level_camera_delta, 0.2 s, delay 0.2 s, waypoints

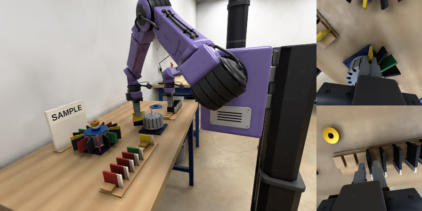R 63 309 1029, 0 100 0, 35 0 94, 19. L -131 267 775, 0 100 0, -41 0 91, 5. Base. Camera 1231, -2 29 96, 100 7 0

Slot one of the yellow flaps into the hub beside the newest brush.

R500518500500499500500 L500525500499501499495 B500500500
